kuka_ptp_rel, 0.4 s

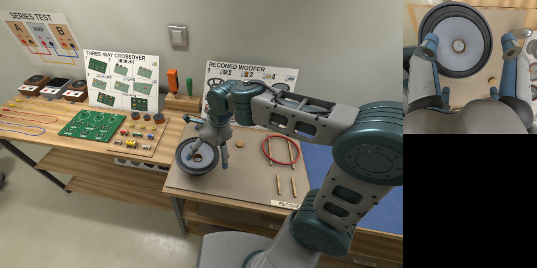R joints 35 -94 4 106 8 59 98, 422 216 137, 16 13 -98, 69 -73 2, 160, tips 0 -93 158, 93 0 158, 0 93 158, -93 0 158. Torso joints 535. Base. Camera 17 177 655, 66 12 -75, 18 -98 0

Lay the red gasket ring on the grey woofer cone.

PTP_REL {A1 12.66, A2 -4.07, A3 -11.24, A4 15.90, A5 1.13, A6 -18.37, A7 -1.13}
